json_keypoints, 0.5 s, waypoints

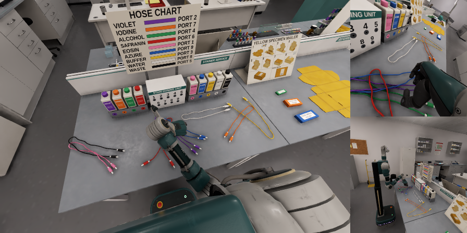R 429 -106 900, 21 6 -98, 17 -99 -2, 20, tips 17 22 106, 17 71 107, 7 44 74, -10 40 66, -22 39 59. Base. Head -15 56. Camera 121 -21 1512, 54 -14 -83, -26 -97 0
{"arm": {"points": [403.9, -113.0, 1017.6, 425.2, -86.0, 900.8, 432.0, -125.7, 899.8], "thumb": [16.8, 22.0, 106.1], "index": [16.9, 71.0, 107.5], "middle": [6.5, 43.7, 74.0], "ring": [-9.9, 40.5, 65.9], "little": [-21.5, 38.7, 59.4]}, "base": [0.0, 0.0, 0.000], "head": [-0.262, 0.978]}

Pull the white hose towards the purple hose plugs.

{"arm": {"points": [479.0, -188.9, 989.3, 502.4, -167.3, 872.4, 506.8, -200.3, 871.9], "thumb": [17.0, 26.7, 106.5], "index": [16.9, 66.0, 107.5], "middle": [6.6, 43.7, 74.1], "ring": [-9.9, 40.5, 64.4], "little": [-21.0, 39.4, 58.9]}, "base": [-0.6, 0.6, 0.000]}
